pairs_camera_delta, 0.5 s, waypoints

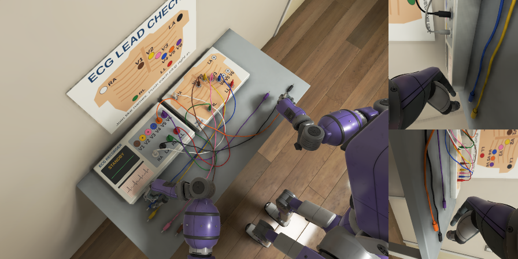R 376 -119 1076, 37 -54 76, -87 -50 7, 5, tips 15 32 124, 16 61 126, 6 43 74, -10 40 66. L -156 262 965, -56 73 38, 76 64 -12, 5, tips 15 -32 124, 15 -62 126, 7 -43 74, -10 -40 66. Base. Camera 1054, -1 -29 -96

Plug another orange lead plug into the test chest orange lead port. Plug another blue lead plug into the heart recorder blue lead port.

R: position x=+0 y=+9 z=+33 rotation rx=+0.0 ry=+0.5 rz=-0.1 grip=+1 thumb thumb_x=+0 thumb_y=+0 thumb_z=+0 index index_x=+1 index_y=+1 index_z=+0 middle middle_x=+0 middle_y=+0 middle_z=+0 ring ring_x=+0 ring_y=+0 ring_z=+0 | L: position x=+0 y=+11 z=+33 grip=+1 thumb thumb_x=+0 thumb_y=-1 thumb_z=+0 index index_x=+1 index_y=+1 index_z=+0 middle middle_x=+0 middle_y=+0 middle_z=+0 ring ring_x=+0 ring_y=+0 ring_z=+0 | base forward=+0 left=+0 turn_left=+0.0
